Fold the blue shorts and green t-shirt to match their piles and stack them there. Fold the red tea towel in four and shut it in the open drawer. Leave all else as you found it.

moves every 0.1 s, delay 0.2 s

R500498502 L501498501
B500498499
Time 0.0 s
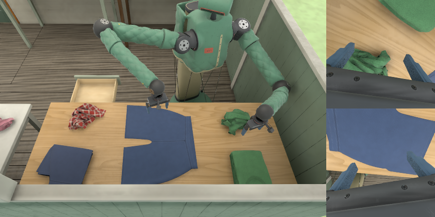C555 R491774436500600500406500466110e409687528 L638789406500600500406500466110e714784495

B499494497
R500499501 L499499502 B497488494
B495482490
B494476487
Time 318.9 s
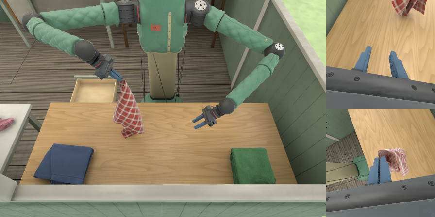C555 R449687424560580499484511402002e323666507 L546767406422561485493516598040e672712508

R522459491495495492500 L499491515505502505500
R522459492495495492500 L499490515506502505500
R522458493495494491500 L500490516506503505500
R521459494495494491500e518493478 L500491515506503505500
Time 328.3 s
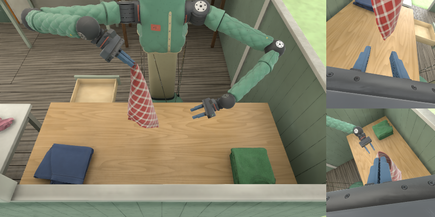C555 R467655411572564474466500406002e331654500 L542762421411543486485500599043e677716519

R501497493500515500500e506486499 L495501505499494503500
R500498494500515500500e506484500 L495501505499494503500
R500498495500515500500 L495501505499495503500
R500497495500514500500 L495501505499495503500
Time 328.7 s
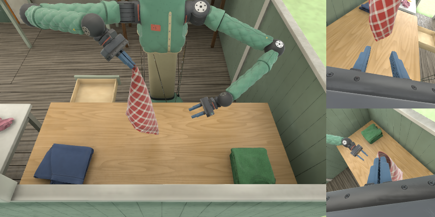C555 R468655408565564459447500415002e331648502 L540763422410538478476501597043e678717522

R500497494500515500500 L494501505500494504500
R500498493500515500500 L494501505499494504500
R500498494499515500500 L494501505499494503500
R500498494499515500500e512484494 L494502506499495503500
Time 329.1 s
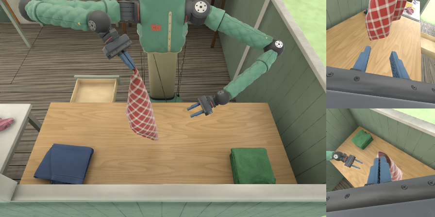C555 R468654405555564447430501429002e334642502 L538764424411533470468500595043e679719524

R500497494500515500500e514483493 L493501506498495503500
R500497495500514500500e515484492 L493502506498494503500
R501497495500514500500 L492502505499494503500
R501497494500515500500 L492502505499494503500
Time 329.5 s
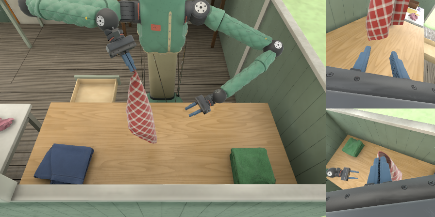C555 R469654402542564436416501445002e338635502 L536765426412528462461501592043e679721525

R501498494500515500500 L492502505498495502500
R500498494500514500500 L492502505498495502500
R501498495500514500500 L492501505498494503500
R501497495500515500500e522484488 L492502505499494503500
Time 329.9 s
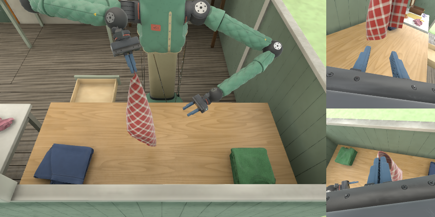C555 R470653398528564428407501464002e344628499 L533767427414524454453501588043e679722525

R501497495500515501500 L492502504499495503500
R500498494500515501500 L492501503498495503500
R500498494500515500500 L492502502498494503500
R500498495499515500500 L492502501498494502500
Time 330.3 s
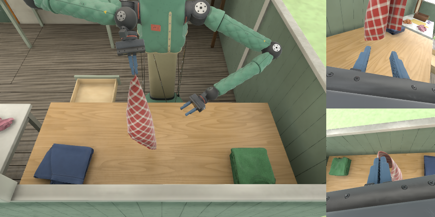C555 R471653395511565424401500485002e352622495 L530768428417519447446500584043e678724524

R499499495499514500500 L492501500498494502500e493511493
R499499495500514500500 L492501500498495502500
R500498495500515500500e527488486 L492502501498495502500
R501498495500515500500e529488486 L492502501498494502500
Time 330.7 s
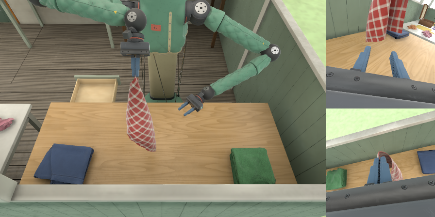C555 R471653392495564423400500507002e360616491 L527770428422515440439500579043e676728522

R501498495500514500500e528491486 L492501501498494502500
R500498495500514500500e527493485 L492501501498495502500
R500499495500515500500e528494485 L492502500499495502500
R500499495500515500500e529494484 L492501500499495502500
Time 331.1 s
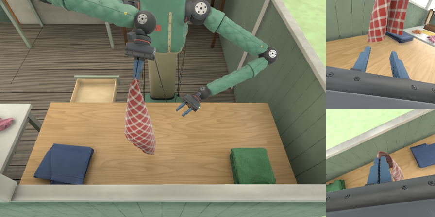C555 R472653389479564427404500528002e371611488 L524771428426511433433501574043e673732520

R500498495499515500500e529495485 L491502501498495502500
R500498496499515500500 L492501501498494502500
R501499496500514500500 L493502500498494502500
R501498496500514500500 L492501500498495502500
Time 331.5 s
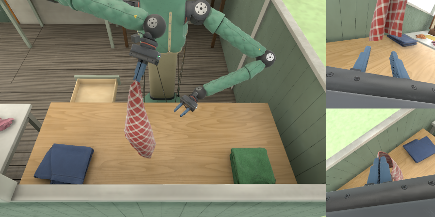C555 R473653387463564433412500548002e381608484 L521772427432507427427500569043e670737517

R500498497500512500500 L493501500498496501500
R499498498500508500500 L495500501499497501500
R499498500500504500500 L496499501499498500500
hold
